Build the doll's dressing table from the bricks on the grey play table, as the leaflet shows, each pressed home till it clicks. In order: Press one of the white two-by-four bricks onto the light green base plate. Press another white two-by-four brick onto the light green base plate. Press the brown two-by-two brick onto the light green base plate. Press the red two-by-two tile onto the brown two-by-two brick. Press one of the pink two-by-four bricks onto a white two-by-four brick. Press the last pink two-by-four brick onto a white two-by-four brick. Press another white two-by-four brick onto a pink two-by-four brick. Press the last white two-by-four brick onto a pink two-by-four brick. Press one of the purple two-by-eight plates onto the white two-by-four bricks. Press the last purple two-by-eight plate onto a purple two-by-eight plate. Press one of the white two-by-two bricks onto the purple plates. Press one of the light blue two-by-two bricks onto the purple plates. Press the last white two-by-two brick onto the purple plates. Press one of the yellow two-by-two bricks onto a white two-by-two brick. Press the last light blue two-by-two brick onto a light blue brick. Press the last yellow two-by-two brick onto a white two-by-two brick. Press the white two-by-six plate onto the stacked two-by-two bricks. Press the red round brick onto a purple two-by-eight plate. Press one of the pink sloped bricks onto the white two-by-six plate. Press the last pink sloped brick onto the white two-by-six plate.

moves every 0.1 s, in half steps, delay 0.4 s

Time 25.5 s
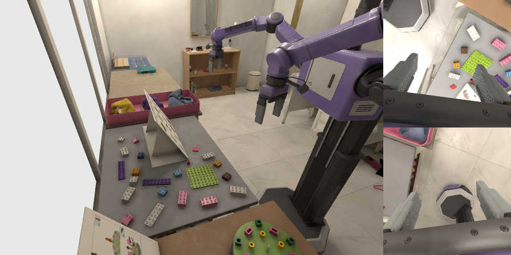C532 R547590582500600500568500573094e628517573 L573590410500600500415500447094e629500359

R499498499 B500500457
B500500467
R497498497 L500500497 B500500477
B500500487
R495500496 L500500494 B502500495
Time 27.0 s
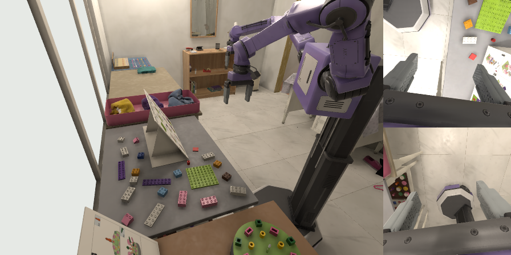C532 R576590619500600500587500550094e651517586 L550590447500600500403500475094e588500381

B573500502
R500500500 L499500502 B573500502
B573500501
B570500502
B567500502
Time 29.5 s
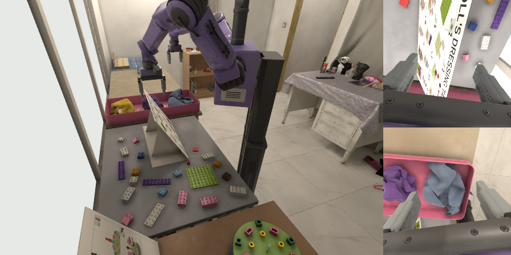C532 R467590636500600500582500557094e545517609 L456590463500600500406500466094e501500400

R499498496 B496500578
B496500581
B496500584
B496500586
B495500587
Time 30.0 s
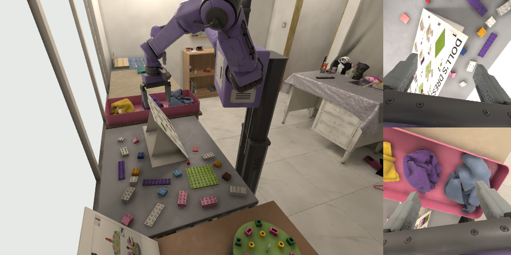C532 R438590609500600500567500574094e519517601 L466590438500600500416500446094e523500387

B495500586
B496500584
B496500582
B496500578
L500500500 B496500574
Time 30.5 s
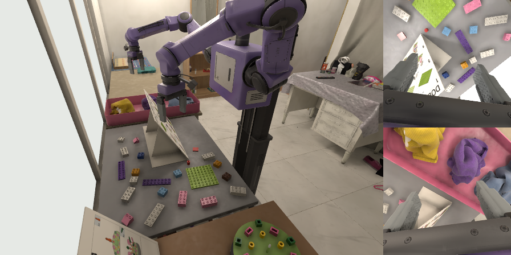C532 R409590565500600500542500591094e489517581 L487590410500600500436500423094e557500378

B497500568
B497500561
R500500502 B497500553
R500500504 B497500546
B498500538
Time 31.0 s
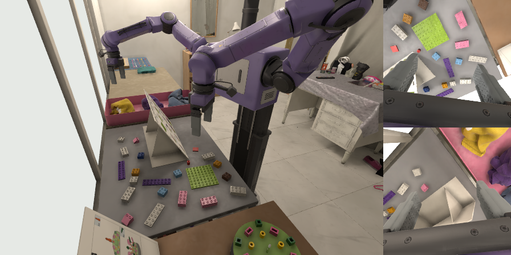C532 R395590516500600500515500599094e467517555 L514590390500600500460500408094e590500380

L498500502 B499500528
R500500502 L498500502 B499500518
B499500509
R499500504
hold
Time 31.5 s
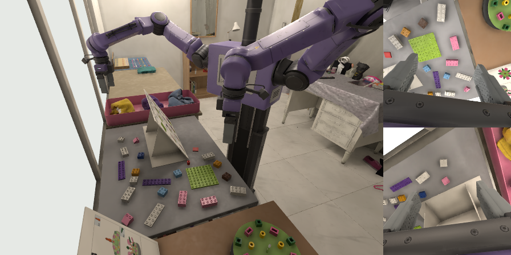C532 R394590484500600500496500600094e458517535 L534590382500600500478500402094e610500386

hold
L498500499
hold
R500500500
hold
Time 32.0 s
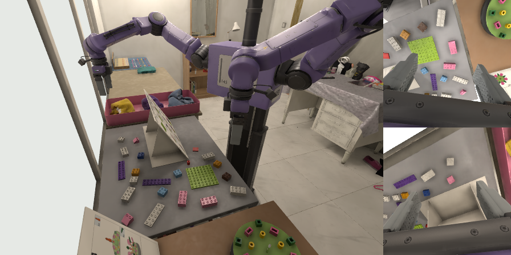C532 R394590478500600500493500600094e456517532 L538590381500600500481500402094e614500387

hold
E504502
E523510
E553523
E580535
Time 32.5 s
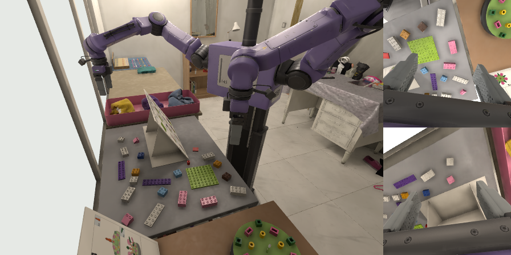C532 R394590478500600500493500600094e456517532 L537590381500600500481500402094e613500387

E590540
E576534
hold
hold
hold
